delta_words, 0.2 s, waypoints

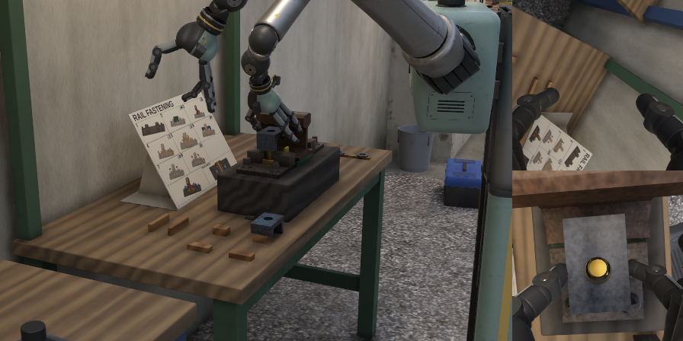R 43 532 2088, 18 90 40, 91 0 -42, 49, tips 0 -34 145, 23 78 145, 0 33 146, -23 84 143. L -183 311 1626, -56 82 7, -83 -56 -6, 72, tips 0 46 145, 23 -102 130, 0 -44 147, -23 -102 129. Base. Camera 752, 0 30 95, 100 0 0

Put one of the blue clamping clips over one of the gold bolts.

R down 7 close 15t500529490i500500500m500456481r500505496 L right 0 tipaway 0t500499500i500498499m500500500r500500500 B500500500
